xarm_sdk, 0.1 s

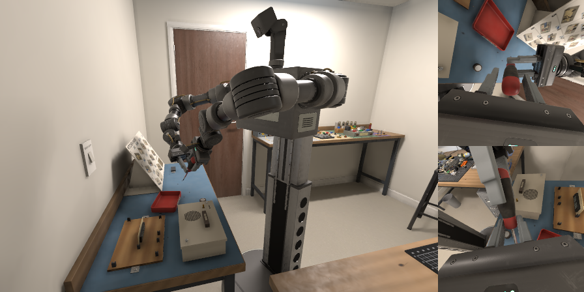R 424 -142 177, -6 84 -54, 100 7 0, 25. L 422 -104 218, 6 -66 -75, -15 -75 65, 52. Base. Camera 762 638 518, -52 -81 -27, -84 54 0
right.set_servo_cartesian([424.2, -142.5, 177.0, 179.9, -57.1, 94.1])
right.set_gripper_position(195)
left.set_servo_cartesian([421.7, -104.3, 217.8, 139.1, -8.4, -4.5])
left.set_gripper_position(399)
base.move(0.0, 0.0, 0.0)

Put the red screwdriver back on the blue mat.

right.set_servo_cartesian([424.0, -149.3, 170.4, 181.1, -57.0, 92.8])
right.set_gripper_position(0)
left.set_servo_cartesian([421.2, -98.7, 223.7, 139.0, -8.4, -4.5])
